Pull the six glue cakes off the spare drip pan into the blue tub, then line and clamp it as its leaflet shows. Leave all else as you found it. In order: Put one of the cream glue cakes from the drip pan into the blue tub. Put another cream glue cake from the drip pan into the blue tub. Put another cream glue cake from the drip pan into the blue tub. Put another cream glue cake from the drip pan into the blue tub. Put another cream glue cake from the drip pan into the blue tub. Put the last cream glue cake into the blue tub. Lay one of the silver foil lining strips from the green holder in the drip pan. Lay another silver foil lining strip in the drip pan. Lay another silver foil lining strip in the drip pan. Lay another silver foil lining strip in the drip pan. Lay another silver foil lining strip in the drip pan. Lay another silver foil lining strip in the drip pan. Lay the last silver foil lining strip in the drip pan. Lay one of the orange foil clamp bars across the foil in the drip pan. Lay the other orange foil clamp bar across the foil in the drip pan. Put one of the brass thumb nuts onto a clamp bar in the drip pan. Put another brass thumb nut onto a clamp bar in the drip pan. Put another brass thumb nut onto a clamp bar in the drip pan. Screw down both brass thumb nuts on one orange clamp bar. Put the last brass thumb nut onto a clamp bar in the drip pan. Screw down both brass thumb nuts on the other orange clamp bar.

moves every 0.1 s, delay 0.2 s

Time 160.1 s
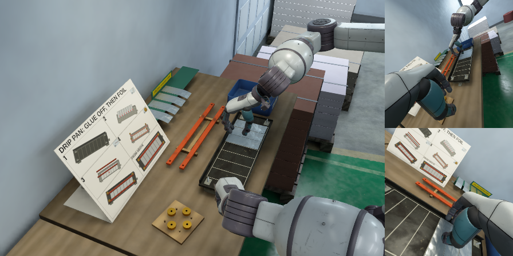C539 R543715517504600498409505540035t521530653i530586654m506586655e634659600 L524698405497598517520517403034t521469653i530415655m506415654e622623316

R492492520507500517500e512498512
R492493519507500517500e512499512
R491493519507500517500e512502510
R491494519507500517500e511504509
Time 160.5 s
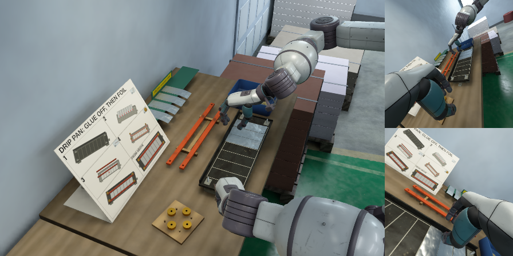C539 R539712524483598508410481540035t521530653i530586654m506586655e639659604 L524698405497598517520517403034t521469653i530415655m506415654e622623316

R491493519507500517500
R492495519507500516500
R491494520507500516500
R490495521507500516500e511505507
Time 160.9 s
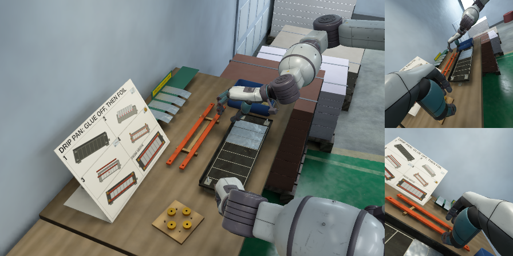C539 R534708533459589518418455536035t521530653i530586654m506586655e644660608 L524698405497598517520517403034t521469653i530415655m506415654e621623316

R488495523506500515500e510502507
R484497529505500511500e511500508
R481498535503500507500e511498509
R478498541501500504500e511495510
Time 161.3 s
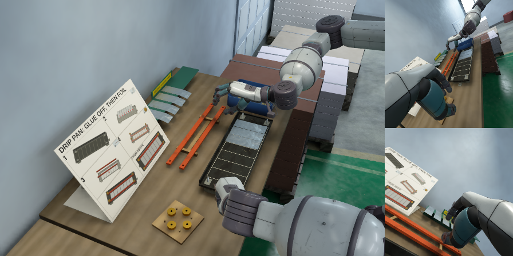C539 R529705543440576526431435531035t521530653i530586654m506586655e648662611 L524698405497598517520517403034t521469653i530415655m506415654e622623316

R476499544e510493510
R474498545e508491508
R474498546e507492507
R475498546e506492506
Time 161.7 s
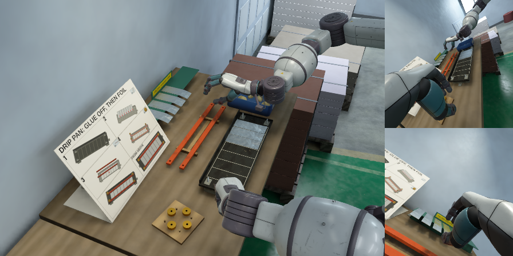C539 R519704560435571529435429529035t521530653i530586654m506586655e653660615 L524698405497598517520517403034t521469653i530415655m506415654e622623316

R477499542e504494504
R485498527
hold
hold
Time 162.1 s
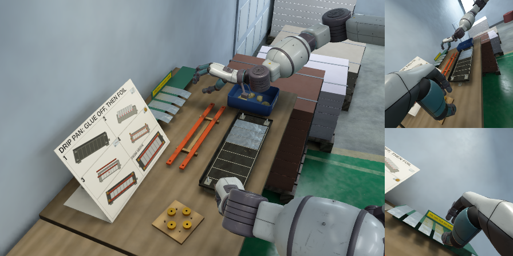C539 R509703579435571528435429529035t521530653i530586654m506586655e655657618 L524698405497598517520517403034t521469653i530415655m506415654e622623316

hold
hold
hold
hold
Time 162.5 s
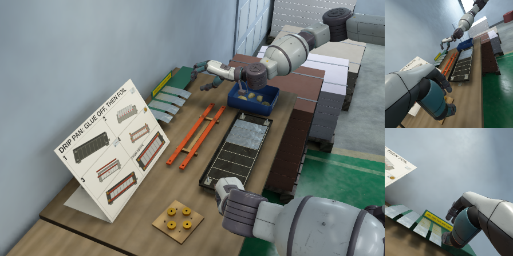C539 R507703581435571528435429529035t521530653i530586654m506586655e655657618 L524698405497598517520517403034t521469653i530415655m506415654e622623316

hold
R491516504
R482533508e488516488
R479541508e485519484
R479535509e486517484
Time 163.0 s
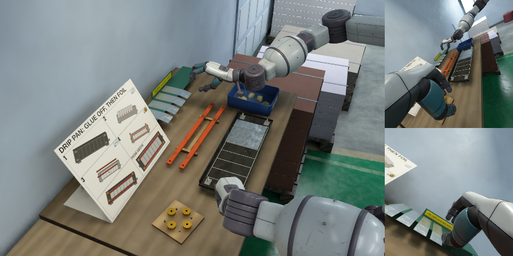C539 R505707583435571528435429529035t521530653i530586654m506586655e654658617 L525698405497598517520517403034t521469653i530415655m506415654e621623316

R482523507
R485512506
R485503506
R487503506t500503500i500499500m500498500
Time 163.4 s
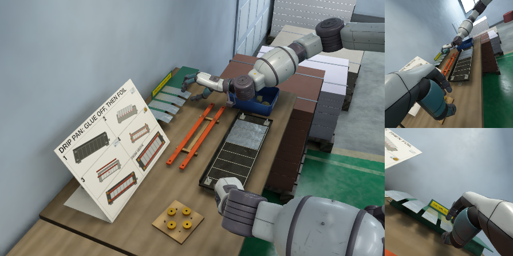C539 R496720586435571528435429529035t521530653i530586654m506586655e649665611 L524698405497599517520517403034t521469653i530415655m506415654e621623316

R493501503t500506500i500495500m500495500
R499498500m500495500
R503495499t500505500i500495500m500495500
R504494499t500505500i500495500m500495500
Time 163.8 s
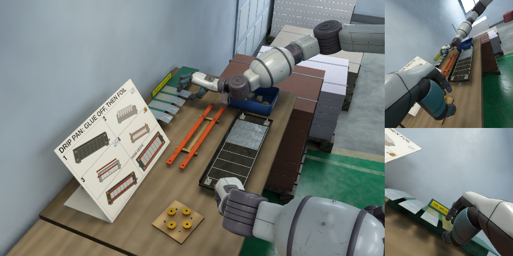C539 R492721588435571528435429529029t522534654i530583655m506583655e646666608 L524698405497599517520517403034t521469653i530415655m506415654e622623316

R503495499t500505500i500495500m500495500e500494503
R502495499t500505500i500495500m500495500
R502495498t500505500i500495500m500495500
R502495498t500505500i500495500m500495500
